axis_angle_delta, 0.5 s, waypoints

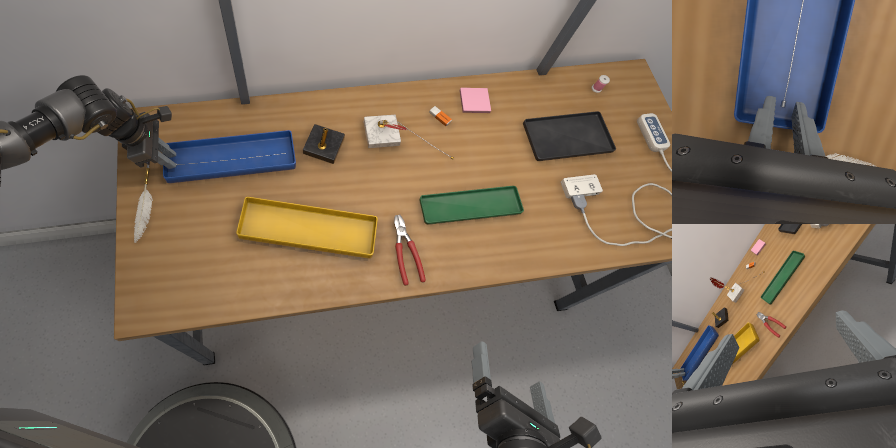R 402 -523 315, 83 5 -56, -19 -92 -36, 110. L 705 257 36, 14 -33 -94, -91 -41 0, 20. Base. Camera 244 -256 1060, 38 7 -92, 30 -95 5

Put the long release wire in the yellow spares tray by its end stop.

right position: 0.0 0.0 0.0
left position: 0.3 -0.6 -1.7; rotation: 0.15 -0.94 0.30 0.1
base: 0.0 0.0 0.0
